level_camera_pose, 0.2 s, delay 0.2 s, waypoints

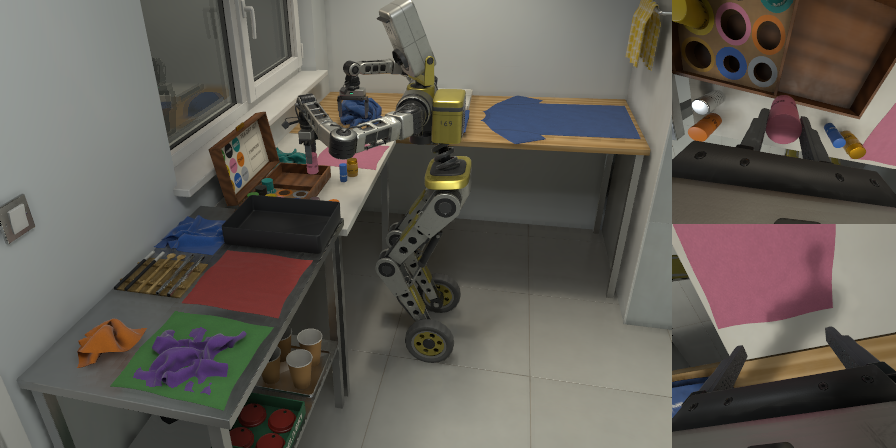R 36 817 2546, 0 100 0, -97 0 26, 110. L -134 800 2003, 1 100 0, 26 0 97, 41. Base. Camera 959, -3 48 88, 100 5 0
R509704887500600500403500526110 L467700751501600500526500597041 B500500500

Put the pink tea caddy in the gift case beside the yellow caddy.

L449700738500600500526500597032 B499500500
